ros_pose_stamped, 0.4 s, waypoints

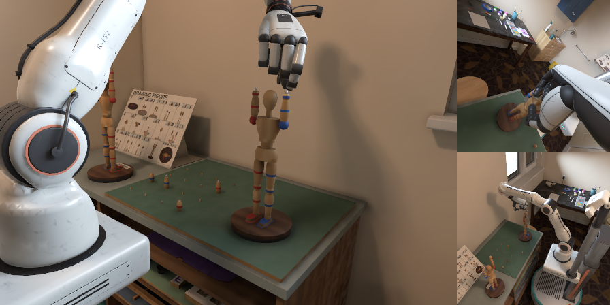R 571 -162 360, -4 -1 -100, -79 -62 4, 12, tips 24 44 155, 25 91 157, 9 63 102, -14 57 90, -31 57 82. Base. Camera -158 -517 435, 78 56 -29, 59 -81 4
pose: {position: {x: 0.5710, y: -0.1619, z: 0.3595}, orientation: {x: 0.899, y: -0.438, z: -0.019, w: 0.012}}
gripper: {position: 0.0119}
thumb: {thumb_x: 0.0239, thumb_y: 0.0435, thumb_z: 0.1547}
index: {index_x: 0.0248, index_y: 0.0907, index_z: 0.1571}
middle: {middle_x: 0.0087, middle_y: 0.0627, middle_z: 0.1015}
ring: {ring_x: -0.0142, ring_y: 0.0574, ring_z: 0.0902}
little: {little_x: -0.0306, little_y: 0.0566, little_z: 0.0818}
base: {forward: 0.0000, left: 0.0000, turn_left: 0.000}

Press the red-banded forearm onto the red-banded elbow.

pose: {position: {x: 0.6564, y: -0.0886, z: 0.2392}, orientation: {x: 0.903, y: -0.429, z: -0.009, w: 0.004}}
gripper: {position: 0.0116}
thumb: {thumb_x: 0.0240, thumb_y: 0.0437, thumb_z: 0.1547}
index: {index_x: 0.0247, index_y: 0.0899, index_z: 0.1569}
middle: {middle_x: 0.0087, middle_y: 0.0615, middle_z: 0.1052}
ring: {ring_x: -0.0143, ring_y: 0.0574, ring_z: 0.0932}
little: {little_x: -0.0306, little_y: 0.0561, little_z: 0.0838}
base: {forward: -0.0002, left: 0.0001, turn_left: 0.000}
